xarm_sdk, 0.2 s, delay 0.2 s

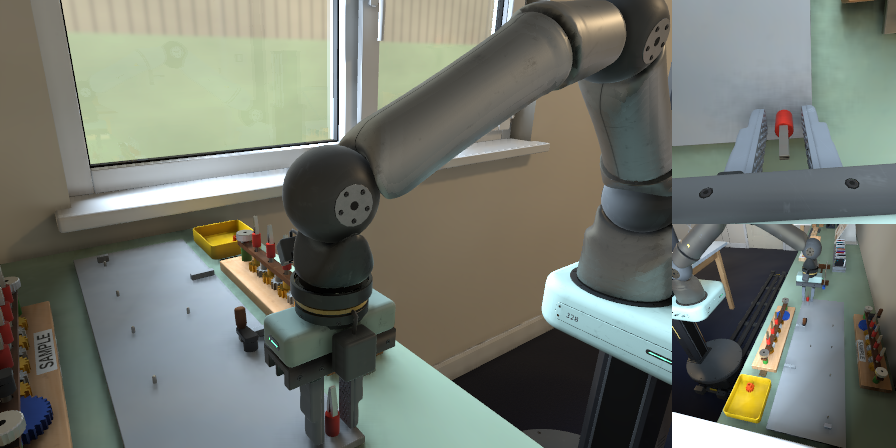R 672 36 822, 0 0 -100, -100 -1 0, 28. Camera 863 333 1143, -52 -79 -33, -84 55 0
arm.set_servo_cartesian([672.1, 36.1, 822.2, 179.9, -0.1, -89.7])
arm.set_gripper_position(215)

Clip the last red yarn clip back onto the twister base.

arm.set_servo_cartesian([671.9, 36.8, 821.8, 180.1, -0.1, -89.6])
arm.set_gripper_position(0)
